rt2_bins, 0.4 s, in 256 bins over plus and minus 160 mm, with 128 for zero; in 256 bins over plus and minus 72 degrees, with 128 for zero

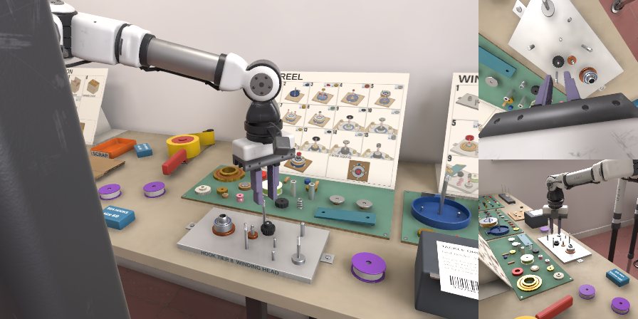R 632 -158 86, 1 0 -100, -68 73 0, 23. Base. Camera 44 -266 411, 89 24 -38, 24 -97 -5

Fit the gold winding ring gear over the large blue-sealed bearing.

0 189 163 127 128 128 128 109 128 128 128
